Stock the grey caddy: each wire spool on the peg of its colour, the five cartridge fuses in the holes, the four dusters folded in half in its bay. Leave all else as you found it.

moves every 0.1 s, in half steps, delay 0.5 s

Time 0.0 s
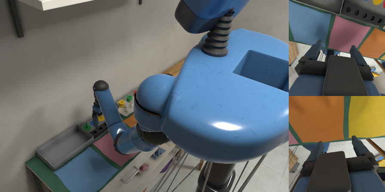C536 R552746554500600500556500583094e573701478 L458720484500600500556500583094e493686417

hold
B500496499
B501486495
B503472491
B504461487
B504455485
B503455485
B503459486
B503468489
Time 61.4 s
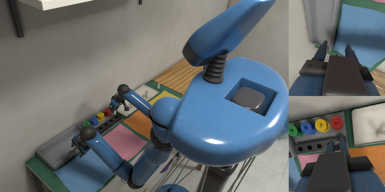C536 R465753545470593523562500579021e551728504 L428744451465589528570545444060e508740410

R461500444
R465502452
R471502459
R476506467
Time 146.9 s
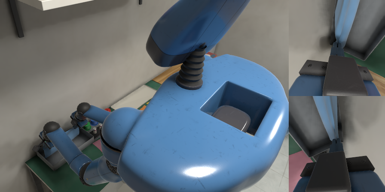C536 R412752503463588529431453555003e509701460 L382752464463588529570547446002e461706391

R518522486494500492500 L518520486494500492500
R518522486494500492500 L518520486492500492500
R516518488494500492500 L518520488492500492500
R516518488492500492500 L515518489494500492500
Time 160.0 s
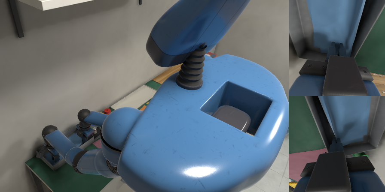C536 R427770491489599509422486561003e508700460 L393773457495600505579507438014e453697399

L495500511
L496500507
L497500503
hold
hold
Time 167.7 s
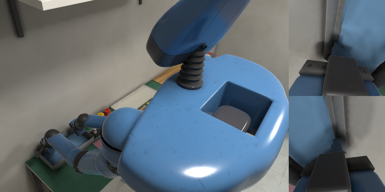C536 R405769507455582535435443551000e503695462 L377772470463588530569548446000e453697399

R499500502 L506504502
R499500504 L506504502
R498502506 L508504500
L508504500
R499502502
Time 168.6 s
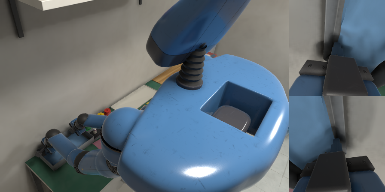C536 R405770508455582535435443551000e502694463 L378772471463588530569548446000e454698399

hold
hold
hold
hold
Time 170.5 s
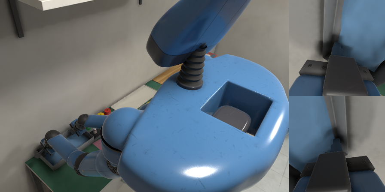C536 R405772509455582535436443551000e501692464 L377772469463588530569548446000e454699398

hold
hold
R502496501 L501496496
R502488501 L503488497
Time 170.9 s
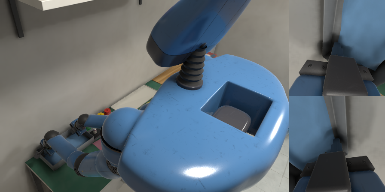C536 R405772509455582535436443551000e501692464 L377772468463588530569548446000e454699397

R502476499 L503478497
R505468495500500500510 L505470495500500500510
R515460489497500497507 L516462494499500498507
R526452486492500492515 L527452491495500495515
R540442482488500484500 L540440490492500490500
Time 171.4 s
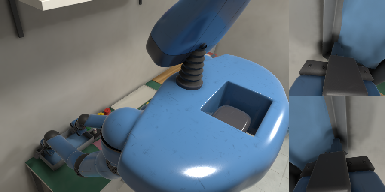C536 R406771510455582535435443551000e502693463 L377771468463588530569547446000e455700397

R550434476485500479525 L550432490489500485525
R555432473481500477500 L554430491488500484500
R553438472481502477517 L554438489487500486523
R543452478487500480500 L546452491490500489500
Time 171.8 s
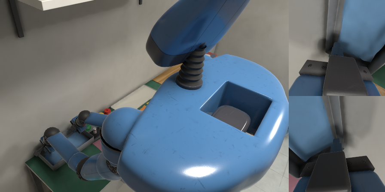C536 R409762508458585533434447552000e508699461 L380762467465589528570545445000e458703394

R533466486489500485500 L535468495494500490500
R519482492 L520484495
R509494498 L509494498
L504500499498500499500
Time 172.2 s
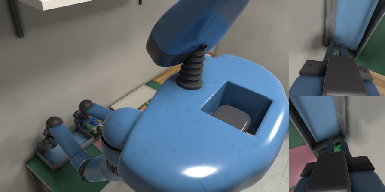C536 R419749503470593523427462557030e511702461 L390749465473594522574535442029e460704394

L500500500
hold
hold
R518500501500500500503 L518500501500500500503
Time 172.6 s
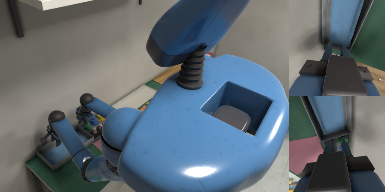C536 R425743500478596517425472560030e511702461 L397743463478596518575529441030e462705395

R540500504501500498505 L538500504498500499505
R558502509499500498500 L554502506499500498500
R565504511499500498504 L564502507499500498503
R576506511497500497500 L572504509499500498500
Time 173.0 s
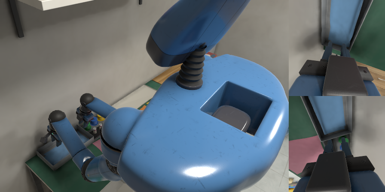C536 R425743500478596517425472560030e511702461 L397743463478596518575528441030e462705395

R581506513497500497504 L577506508497500497504
R581508513497500495500 L578508510497500495500
R583508514497500495500 L580510511497500495500
R581510515497500495500 L577508512497500495500
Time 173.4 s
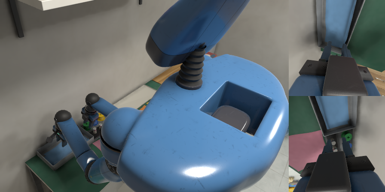C536 R437744501479596517424474560039e520707460 L408744464479596517576527441039e468708394

R578512516497500495504 L575510513495500495504
R578516518495500495500 L574516517496500493500
R582522519494500492500 L576524518494500492500
R585530522492500490500 L579530521492502490500
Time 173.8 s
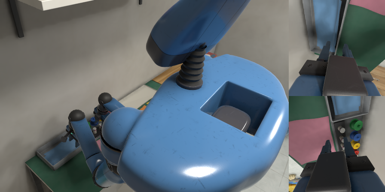C536 R455745504482597514424477560043e532713459 L425746466482597515576524440043e475711392

R587538525493500488503 L581536523492502490503
R583542524493500488500 L577542522492500490500
R574542519492502490500 L569542520492500490500
R555540512492502490500 L552540514492500490500
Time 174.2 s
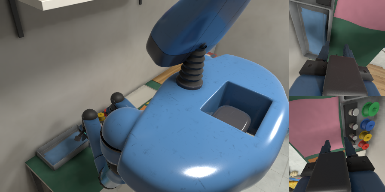C536 R470748508485598511423481561047e540716457 L440748469485598512577519440047e480712392

R538540506494500490500 L535538507494500492500
R522536502498500493500 L520536501498500493500
R511532499497500495500 L509532498497500495500
R503530497 L503530497
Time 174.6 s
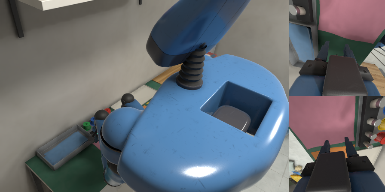C536 R489757513493600505422491562050e548718456 L457757474493600506578509438050e484711395

R502528499499500498500 L503528497499500498500
R502524499 L503526497
R501520498 L501520498
R501516498 L500516500
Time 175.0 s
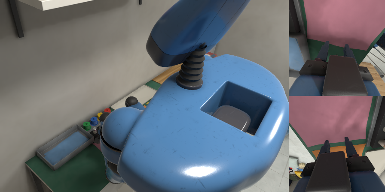C536 R496765514499600501422498562050e551719455 L464766475498600501578502438050e486710397

R501512498 L500512500
R501508498 L500508500
R500506500 L500506500
R500504500 L500504500
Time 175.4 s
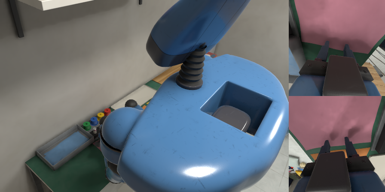C536 R497772513500600500422500562050e551719455 L465772475500600500578500438050e486710398

R500504500 L500504500
hold
hold
R500504500498500499490 L500504500501500498490
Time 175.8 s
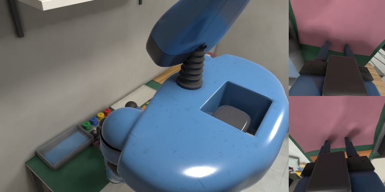C536 R497774513500600500422500562050e551719455 L465774475500600500578500438050e485710398

R500504500498500499490 L500504500501500498490
R500504500500500500490 L500504500500500500490
L501504498500500500490
R500504500500500500490 L501504498500500500490
R500504500500500500490 L500504500498500499490
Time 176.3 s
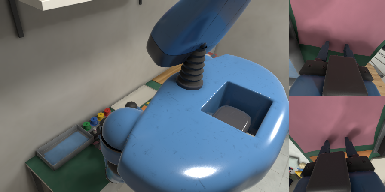C536 R497774513500600500422500562050e551719455 L465774475500600500578500438050e485710398

R500504500500500500490 L500504500498500499490
R500504500498500499490 L500504500500500500490
R500504500498500499490 L501504498500500500490
R500504500500500500490 L501504498500500500490
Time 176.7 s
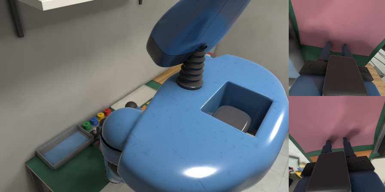C536 R497774513500600500422500562041e551719455 L465774475500600500578500438040e485710398

R502504501500500500490 L501504498500500500494
R502504501500500500490 L501504498500500500494
R500504500500500500490
R500504500500500500494
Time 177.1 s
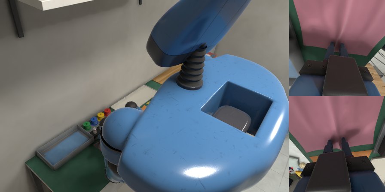C536 R497774513500600500422500562026e551719455 L465774475500600500578500438021e485710398

R500504500500500500494
hold
hold
hold
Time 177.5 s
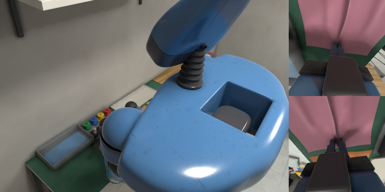C536 R497774513500600500422500562013e551719455 L464774475499600501578501438004e485710398

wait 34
R502494499 L501494498
R502484499 L501484498
R500474500500500500495 L500474500
R500468500 L501468498
R500462500 L501464498
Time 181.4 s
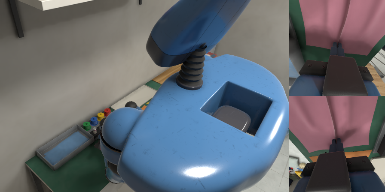C536 R497774513500600501422500562004e551719455 L464774475499600501578501438004e485710398

R500462500 L500462500
R498464499 L499462502
R496462501501500502500 L498464501501500502500
R494460500504500507500 L494462500505500505500
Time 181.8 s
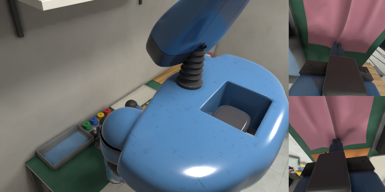C536 R497770513500600500422500562003e551719455 L465770475500600500578500438003e485710398

R494460500508500510500 L492460500506500508500
R492460500508500510500 L492458500508500510500
R490460499508500510500 L490458499509500513500
R487460501510500511500 L488460499509500513500
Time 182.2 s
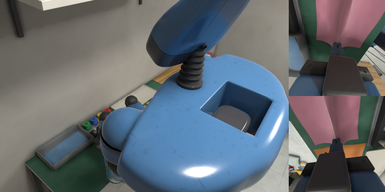C536 R496762513500600501422499562002e550719455 L464762475499600501578501438003e485710398

R486462498510500511500 L486462498508500510500
R479462492508500510500 L481462493508500510500
R472462487508500510500 L473462485508500510500
R460460477510500511500 L463460476508500510500
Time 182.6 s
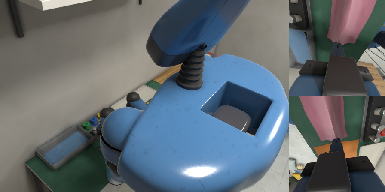C536 R495753514492600506422490562002e551719455 L463753475493600506578510438003e486711396

R452460469510500511500 L455460467509500513500
R444462463507500512500 L449464460509500513500
R440464460507500512500 L445466457508500510500
R442472460508500510500 L445472457506500508500
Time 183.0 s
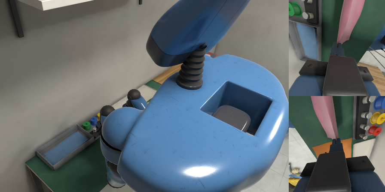C536 R491744513484598513423480561002e551719453 L459744474484598513577520439003e487712394

R444480463506498508500 L445480459504500507500
R444486463503498505500 L446486461504500507500
R444490461503500505500 L447490459503500505500
R443492456503500505500 L443494456501500502500
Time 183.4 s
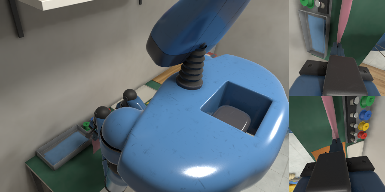C536 R480736505476595519425470559002e549719452 L448736466476595519574531441003e486715388

R440492453 L439494455501500502500
R440494453501500502500 L439494455503500505500
R441496456503500505500 L441494456
R446496463 L446496463501500502500
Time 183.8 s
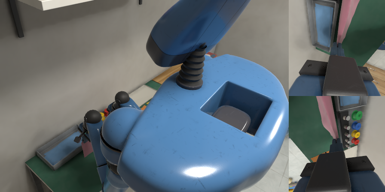C536 R467731497472593523427464558002e545718452 L436731457471593523573537442003e484716382

R450496470501500502500 L449496472
R457496483501500502500 L455496484501498504500
R464496495501500502500 L462496494503498505500
R467496508503500505500 L467498506
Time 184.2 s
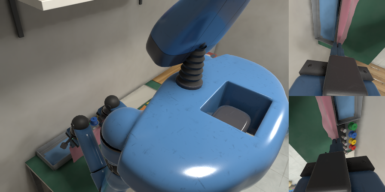C536 R452730486469592525428460557002e536716450 L421730446469592525572540443003e481717377

R469498515503498505500 L469496517501500502500
R468498521503500505500 L469496523503500505500
R467496524503500505500 L467498524503500505500
R464496528 L464498526503500505500
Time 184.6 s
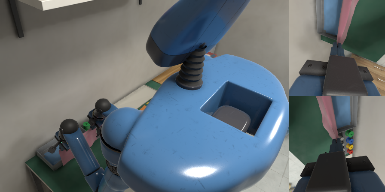C536 R443729481468591526429459557002e531714449 L412729442467591526571542443003e478717377

R462498527503500503500 L462496527503500505500
R462498527505500505500 L462498527503500503500
R464498528 L462498527503500503500
R463504530503500505500 L463504530503500505500
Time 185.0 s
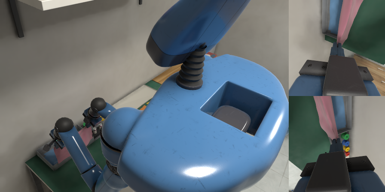C536 R436729485465590528430456556002e526712451 L405729446465590528570544444003e475715379

R460510533505500505500 L463510532505500505500
R458518533505500505500 L460518533505500505500
R459524531503500505500 L458524533503500505500
R464526528503500505500 L461524529503500505500
